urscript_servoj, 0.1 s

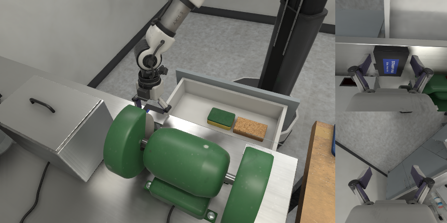R joints 146 0 98 0 -47 0, 564 -248 1178, 0 0 -100, 0 100 0, 96. L joints 100 7 53 -14 -38 48, 726 353 922, 15 15 -98, -71 71 0, 96. Torso joints 783. Camera 755 841 1521, -11 -62 -78, -95 30 -11
servoj([2.5441, -0.0004, 1.7165, -0.0012, -0.8234, 0.0011]) # right
rq_move(0) # right
servoj([1.7495, 0.1248, 0.9330, -0.2449, -0.6588, 0.8440]) # left
rq_move(1) # left
set_torso([0.783])

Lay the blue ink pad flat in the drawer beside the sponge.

servoj([2.5429, -0.0006, 1.7149, -0.0011, -0.8243, 0.0011]) # right
servoj([1.7483, 0.1248, 0.9270, -0.2420, -0.6646, 0.8407]) # left
rq_move(107) # left
